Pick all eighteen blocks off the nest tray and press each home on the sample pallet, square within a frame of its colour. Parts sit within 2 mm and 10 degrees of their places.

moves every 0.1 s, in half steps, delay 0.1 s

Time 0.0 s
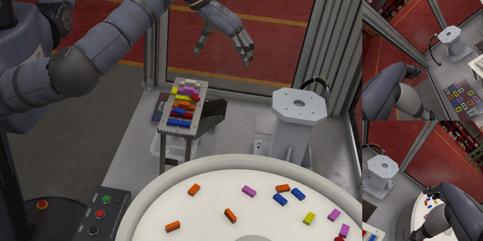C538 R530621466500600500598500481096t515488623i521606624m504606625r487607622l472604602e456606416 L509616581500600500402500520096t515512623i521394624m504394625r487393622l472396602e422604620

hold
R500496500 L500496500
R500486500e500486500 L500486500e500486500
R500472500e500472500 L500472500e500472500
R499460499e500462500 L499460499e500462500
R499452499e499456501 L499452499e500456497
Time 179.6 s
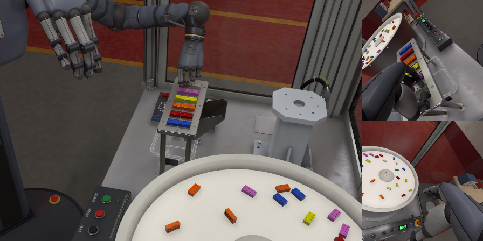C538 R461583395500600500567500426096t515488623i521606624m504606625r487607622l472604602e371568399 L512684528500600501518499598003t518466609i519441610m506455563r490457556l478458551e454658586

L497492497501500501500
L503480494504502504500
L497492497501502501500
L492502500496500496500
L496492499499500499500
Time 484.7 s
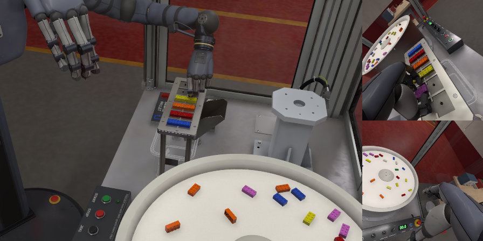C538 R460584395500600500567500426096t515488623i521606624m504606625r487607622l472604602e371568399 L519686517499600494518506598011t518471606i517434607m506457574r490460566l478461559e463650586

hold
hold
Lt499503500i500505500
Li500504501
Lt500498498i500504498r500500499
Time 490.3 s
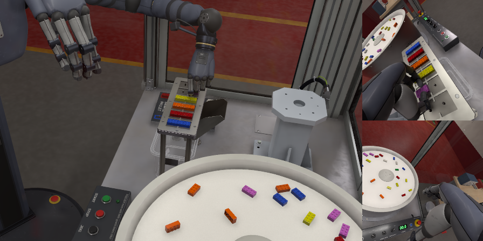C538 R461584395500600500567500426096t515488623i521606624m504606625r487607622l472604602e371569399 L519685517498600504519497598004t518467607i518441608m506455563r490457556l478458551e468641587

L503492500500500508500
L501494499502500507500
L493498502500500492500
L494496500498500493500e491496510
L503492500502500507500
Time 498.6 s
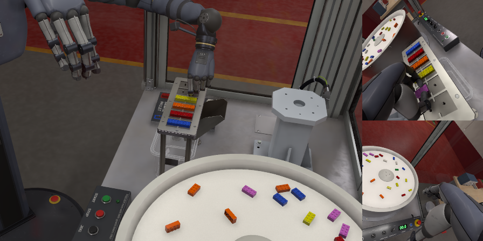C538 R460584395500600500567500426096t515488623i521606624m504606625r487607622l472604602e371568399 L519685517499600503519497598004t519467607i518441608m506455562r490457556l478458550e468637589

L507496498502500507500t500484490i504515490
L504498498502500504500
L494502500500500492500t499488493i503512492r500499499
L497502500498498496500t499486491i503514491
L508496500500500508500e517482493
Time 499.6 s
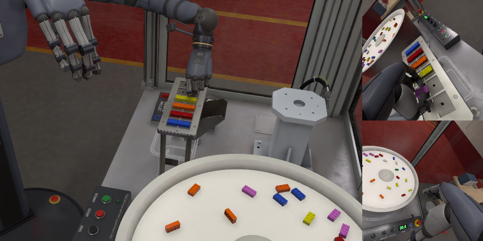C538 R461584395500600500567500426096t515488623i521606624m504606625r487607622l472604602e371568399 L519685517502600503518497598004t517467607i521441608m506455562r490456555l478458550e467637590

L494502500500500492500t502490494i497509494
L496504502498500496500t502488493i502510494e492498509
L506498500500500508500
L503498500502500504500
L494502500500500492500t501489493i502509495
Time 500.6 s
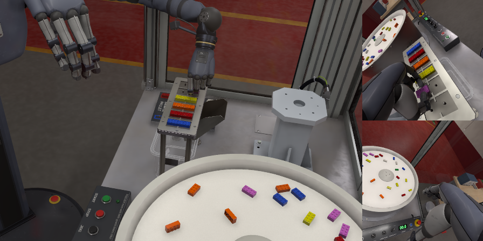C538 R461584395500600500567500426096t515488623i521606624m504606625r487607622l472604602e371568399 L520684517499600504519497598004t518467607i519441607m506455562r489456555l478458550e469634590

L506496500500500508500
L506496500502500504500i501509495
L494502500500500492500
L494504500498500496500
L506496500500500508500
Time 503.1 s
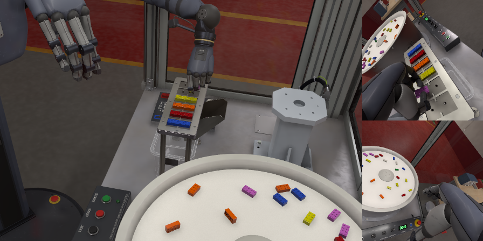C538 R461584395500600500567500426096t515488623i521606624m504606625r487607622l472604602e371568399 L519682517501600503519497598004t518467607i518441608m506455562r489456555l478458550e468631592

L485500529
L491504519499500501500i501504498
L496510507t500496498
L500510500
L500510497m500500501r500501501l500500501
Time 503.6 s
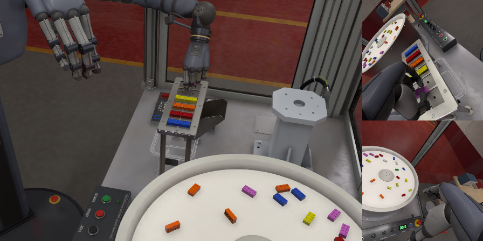C538 R461584395500600500567500426096t515488623i521606624m504606625r487607622l472604602e371568399 L516682523500600500519500598004t518467606i518441608m506455562r489456555l478458550e463636594

L499506499
L499504501
hold
L500502500
hold
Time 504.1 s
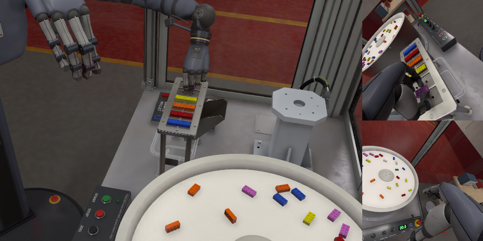C538 R461584395500600500567500426096t515488623i521606624m504606625r487607622l472604602e371568399 L516684523499600500519500598004t518467606i518441608m506455563r490457556l478458551e463637594

hold
L500498500t500497498i500503498
Lt500499499i500501499
L500496500t500501500i500499500
L499494499t500502500i500498500
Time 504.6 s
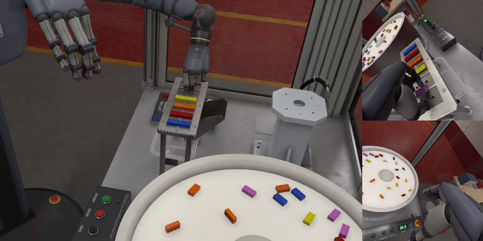C538 R461584395500600500567500426096t515488623i521606624m504606625r487607622l472604602e371568399 L516684523499600500519500598004t518467606i518440608m506455563r490457556l478458551e463637594

L499494499t500504500i500497500
L500494500t499505500i499493500m500501504r500500502l501502502
L500490500m500502507r501503504l500501503
L500484500m500502507r500502506l501502505
L501480501t500501500m500500506r500501503l501501503
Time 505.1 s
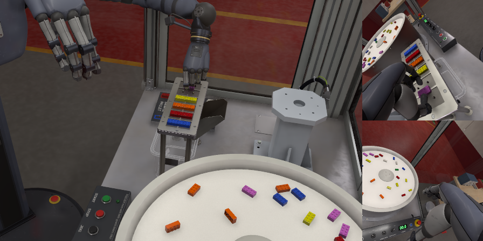C538 R461584395500600500567500426096t515488623i521606624m504606625r487607622l472604602e371568399 L516682522499600500519500598012t517472606i518434608m506456567r490458558l478459553e463636594

L503482500m500499504r500500502
L501488499r500500502l500500502
hold
L500498500m500500501r500500502
Lr500500502l501500502
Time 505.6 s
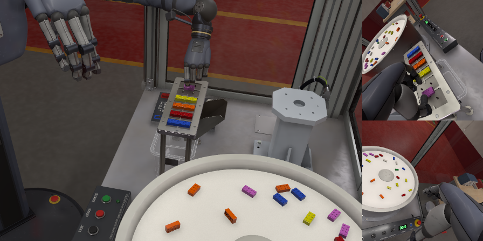C538 R461584395500600500567500426096t515488623i521606624m504606625r487607622l472604602e371568399 L517679522499600500519500598014t517473606i517433608m506456574r490460564l478460558e464635594

L500502500r500500502
L499510501499500499500
L497518503e493504505
L497522503e495502503
L499522501e497502500
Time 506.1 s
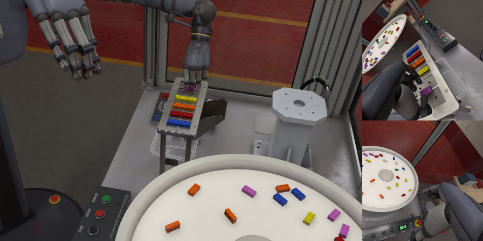C538 R461584395500600500567500426096t515488623i521606624m504606625r487607622l472604602e371568399 L516681523500600500519500598014t517473606i517433608m506456574r490460566l479460559e463636594

L500518500
L500516500
hold
L499504499
hold
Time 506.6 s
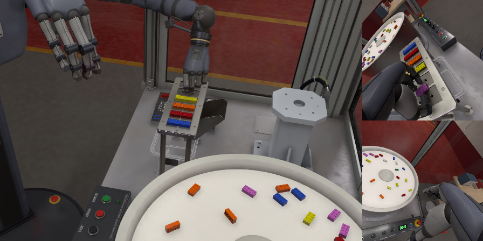C538 R461584395500600500567500426096t515488623i521606624m504606625r487607622l472604602e371568399 L517685523500600500519500598014t517473606i517433608m506456574r490460566l479460559e463637594

hold
Lt500496500i500504500
Lt500495500i500505500
Li500505500
Li501505500
Li500505500
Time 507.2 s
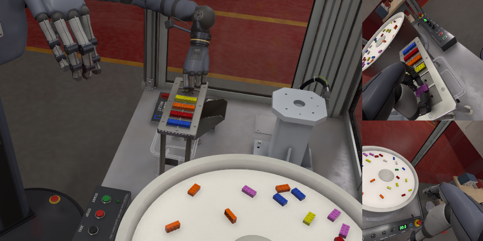C538 R461584395500600500567500426096t515488623i521606624m504606625r487607622l472604602e371568399 L516685523500600500519500598007t517469606i518437608m506456574r490460566l479460559e463637594

Lt500499500i500505500
Lt500501500i500501499
Lt501497498i501503497m500500498r500500499l500500499
Lt501494497i501506496m500500497r500500497l500500497
Lt501493497i501507497m500500497
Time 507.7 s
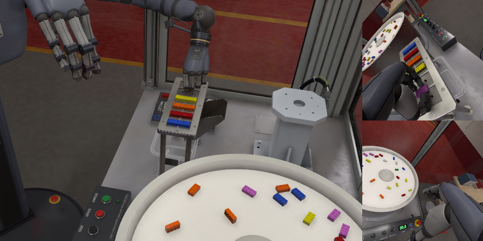C538 R461584395500600500567500426096t515488623i521606624m504606625r487607622l472604602e371568399 L516685523500600500519500598005t517469606i518441607m507456574r490460566l479460559e463637594

Lt500492497i501509497m500500497r500500497l501500497
L500500500i502509496m500500497r500500497
Lm500500497l501499498
Li502509495m500500497r500500497l500500498
hold
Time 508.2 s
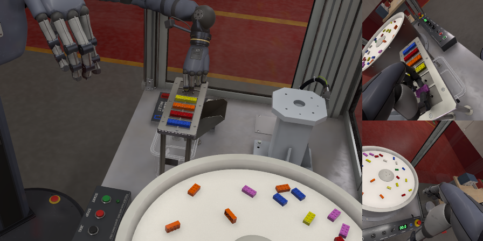C538 R461584395500600500567500426096t515488623i521606624m504606625r487607622l472604602e371568399 L516685523500600500519500598004t518467606i519441608m507456569r490460561l479460555e463637594

Lm500500497r500499497l500500498
hold
Lm500500497r500499498l500499498
L500500500
L500494500
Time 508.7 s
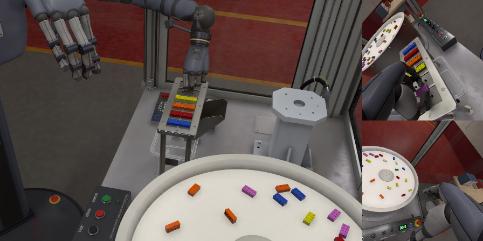C538 R461584395500600500567500426096t515488623i521606624m504606625r487607622l472604602e371568399 L516685523500600500519500598004t518467606i519441608m507456564r490459557l479460552e463637594

L500486500m500499499r499499499l500499499
L500476500
L500468500
L500464500
L499464499
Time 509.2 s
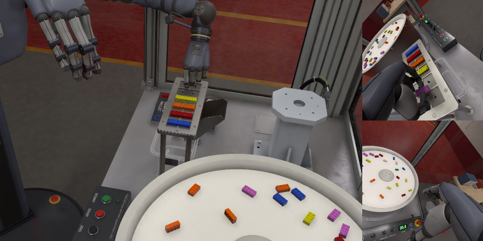C538 R461584395500600500567500426096t515488623i521606624m504606625r487607622l472604602e371568399 L517681523500600500519500598004t517467607i519441608m507455563r490458556l478458551e463636594

L499478499
L500492500
hold
hold
L500498506499490501500
L499498513497482500500
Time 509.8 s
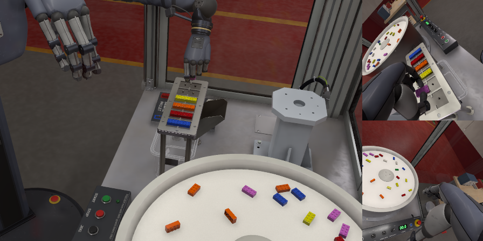C538 R461584395500600500567500426096t515488623i521606624m504606625r487607622l472604602e371568399 L517676523500600500519500598004t517467607i519441608m507455563r490458556l478458551e463635594

L497498527494474500500
L496498540493468499500
L496500550493464499500
L494504554493464499500e439532520
L496508555492464500500
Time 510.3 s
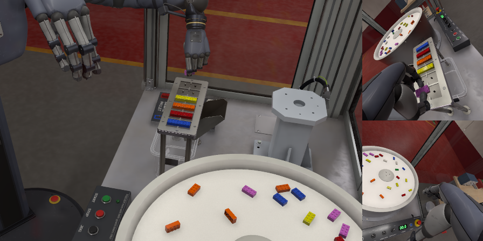C538 R461584395500600500567500426096t515488623i521606624m504606625r487607622l472604602e371568399 L516676531501600495494506600004t517467607i519441608m507455563r490458556l478458551e452643598

L496510553493464502500
L496514553493464502500
L496518553493466502500
L497522551495466503500
L498526550495464503500
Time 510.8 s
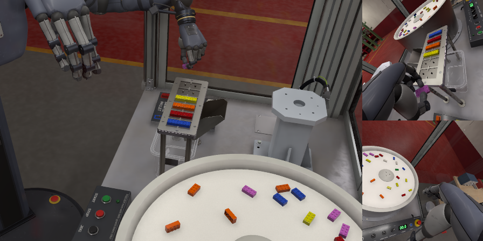C538 R461584395500600500567500426096t515488623i521606624m504606625r487607622l472604602e371568399 L515679545502599488461512591004t517467607i519441608m507455563r490458556l478458551e436651601

L500532548495464506500
L500538548495464506500
L501542547496464507500
L501548544496464507500
L504552544498466509500
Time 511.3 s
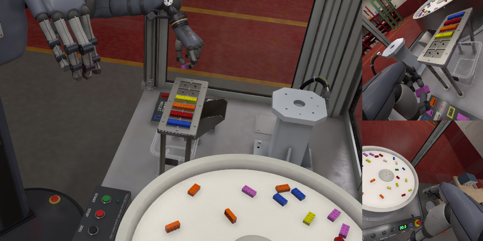C538 R461584395500600500567500426096t515488623i521606624m504606625r487607622l472604602e371568399 L515688558502599483433514573004t517467607i519441608m507455563r490458556l478458551e424657600

L505558542500466508500
L508564542500466508500
L508572542502464510500
L509576541502464510500
L511582539502466510500
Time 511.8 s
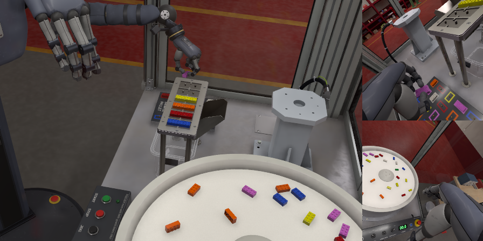C538 R461584395500600500567500426096t515488623i521606624m504606625r487607622l472604602e371568399 L517704569499598482412508547004t517467607i519441608m507455563r490458556l478458551e419662597

L513586536503466511500t501492495r500499500
L513588533503466511500
L511578526503468508500
L507564517502474507500
L503548508
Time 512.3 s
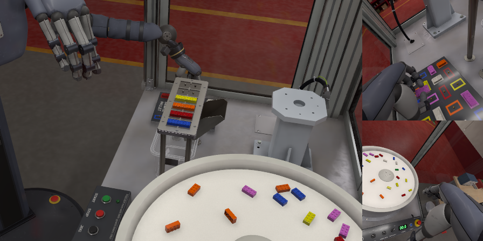C538 R461584395500600500567500426096t515488623i521606624m504606625r487607622l472604602e371568399 L520727578494598483402498518004t518467607i519441608m507455563r490457556l478458551e421668591

L500538503501494501500
L500522500501498499500
hold
hold
hold
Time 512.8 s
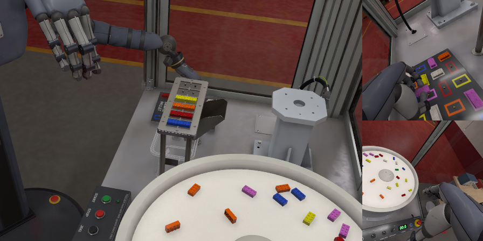C538 R461584395500600500567500426096t515488623i521606624m504606625r487607622l472604602e371568399 L521735579494598483401496512004t518467607i519441608m507455563r490457556l478458551e422670588

hold
L499516501496504496500
L499534501493508493500
L499538501
L500530500
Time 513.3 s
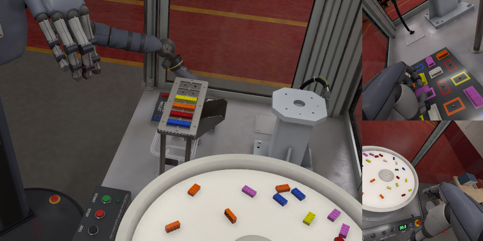C538 R461584395500600500567500426096t515488623i521606624m504606625r487607622l472604602e371568399 L521740580496598480401499515004t518467607i519441608m507455563r490457556l478458551e423671587

L500522500
L500514500
L500510500
L500508500
L500510500
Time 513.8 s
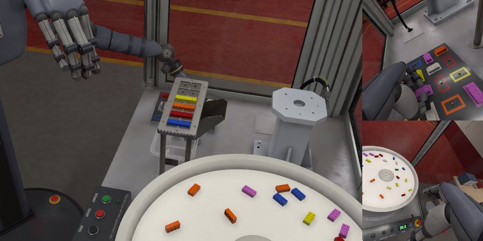C538 R460584395500600500567500426096t515488623i521606624m504606625r487607622l472604602e371568399 L520744579497598480401500515004t518467606i519441608m507455563r490457556l478458551e424673585

L500512500500500500500
L500514500
L500514500500500500500
hold
L500514500
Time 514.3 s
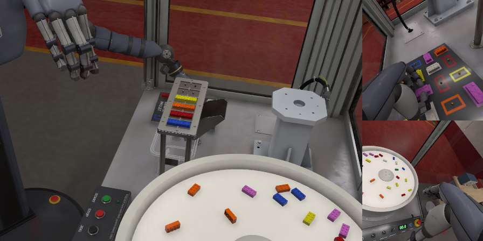C538 R460584395500600500567500426096t515488623i521606624m504606625r487607622l472604602e371568399 L521744579498598480401501515004t519467606i519441608m507455563r490457556l478458551e424673584

hold
hold
L500512500t500496498i501504498
L500510500t500500501i500499500
L500508500t500502500i500498500
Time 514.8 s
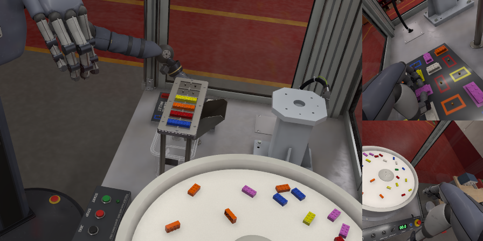C538 R460584395500600500567500426096t515488623i521606624m504606625r487607622l472604602e371569399 L521744580498598480401502515004t519467606i519441608m507455563r490457556l478458551e424673584

L500506500t500503500i500497500
Lt499505501i499495500
L500502500i499495501
L499494499t499503500i499495501
L497488500t500502500i500496502
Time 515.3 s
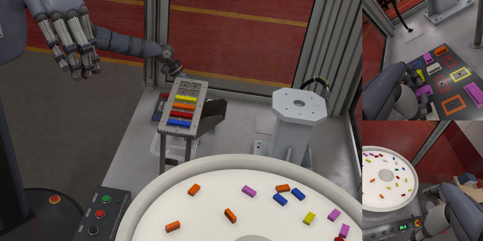C538 R460584395500600500567500426096t515488623i521606624m504606625r487607622l472604602e371569399 L521744579498598480401501515010t518472607i518437607m507455563r490457556l478458551e424673584

L499484501507500501500t500500499i500497501m500501502r500501502l500501501
L497486503514500499500t500499500i500499500m500501506l500501504
Lt499499500i499500499r500502506l500501503
L499498501504500498500m500500506r500501504l501501505
Lm500500506
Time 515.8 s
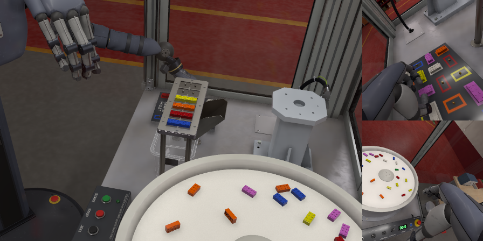C538 R460584395500600500567500426096t515488623i521606624m504606625r487607622l472604602e371568399 L520741580498599486401500515011t518472606i518434608m507456568r490459560l478460554e422672586

Lr500500502l500500503
Lt500496500i500504500m500500503r500501504l501501503
Lt500495500i501505500
L500500497i501505500
Li501505500r500500501
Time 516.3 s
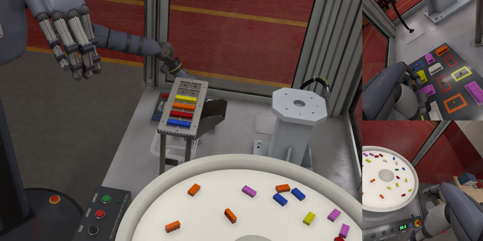C538 R461584395500600500567500426096t515488623i521606624m504606625r487607622l472604602e371568399 L520741580498599486401500515005t517468606i518438608m507457574r490460565l479461559e422672586

L501502499t500499500i500505500
L500504500t500498500
L500506500t500497500i500502500
L500508500t500497500
L500508500t500501500
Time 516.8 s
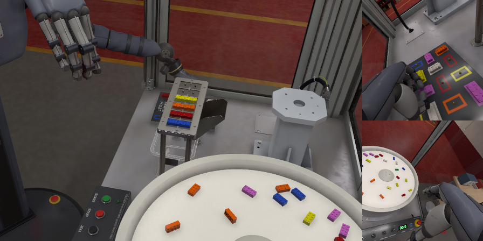C538 R461584395500600500567500426096t515488623i521606624m504606625r487607622l472604602e371568399 L520743580498599486401500515000t517464606i519444608m507456574r490460566l479461559e422672586

L499510501t500496497i501506497m500500499r500500499l500499499
L499512501t501490494i502511493m500500497r500500497l500500498
L499512501t502485492i503514491l501500497
Lt502489495i502509495m500500497r500500497l501500497
L499510499t501491496i501507497m500500497r500500497
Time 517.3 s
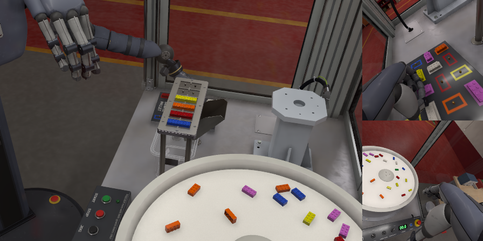C538 R460584395500600500567500426096t515488623i521606624m504606625r487607622l472604602e371568399 L521744580499599486401501515000t518460603i520449604m507456571r490460563l479461557e423673585

Lt501493497i501505498m500500497r500500497l500500498
Lt501496498i500503499m500500497r500500497l500500498
L499510501t500503503i498495503m499500506r500499504l500500504
Lm499500506
Lt500503504m500500502
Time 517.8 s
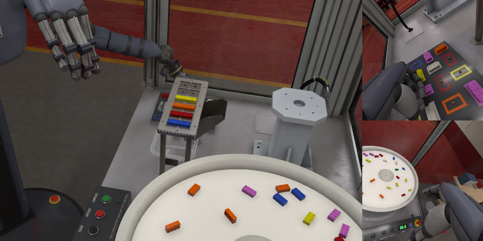C538 R460584395500600500567500426096t515488623i521606624m504606625r487607622l472604602e371568399 L521744580499599486401501515000t518460604i520447606m506457571r490460562l479461557e423673585

L497510500500500503500t500504504i499497502m500500502r500500502
Li499497502l500500501
Lt500504504i499497502
L501502501500500500500t500505505i499497503
hold
